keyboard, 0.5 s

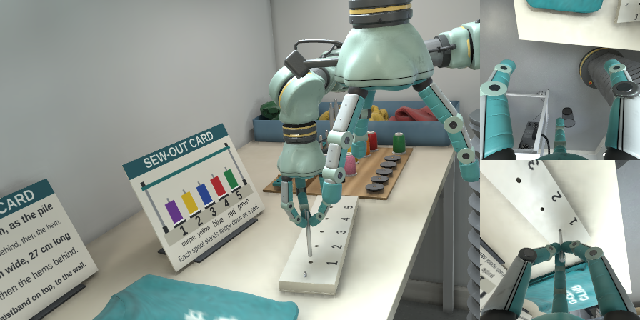R 80 392 876, 0 100 -2, 9 -2 -100, 3, tips 0 -7 146, 9 6 146, -9 5 146. L 135 185 523, 0 100 0, -13 0 99, 142, tips 0 82 147, 71 -41 147, -71 -41 147. Camera 506, -3 29 96, 99 11 0

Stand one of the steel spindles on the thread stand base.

R> f15 x3
